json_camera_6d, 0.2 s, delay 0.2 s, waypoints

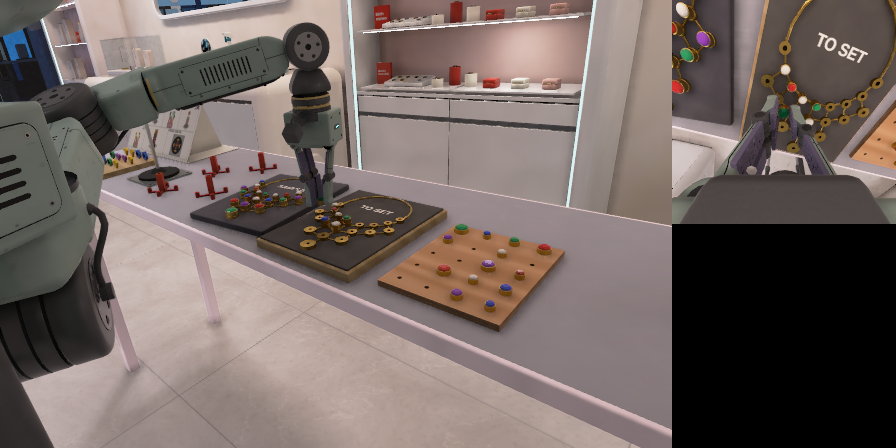R -27 -54 797, 9 91 40, 91 9 -41, 14. Base. Camera 346, -9 -91 -40
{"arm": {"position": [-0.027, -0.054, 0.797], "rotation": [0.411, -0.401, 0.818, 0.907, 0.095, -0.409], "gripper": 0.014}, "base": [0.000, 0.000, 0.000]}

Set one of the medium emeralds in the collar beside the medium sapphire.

{"arm": {"position": [-0.032, -0.049, 0.808], "rotation": [0.407, -0.406, 0.818, 0.909, 0.096, -0.405], "gripper": 0.000}, "base": [0.000, 0.000, 0.000]}
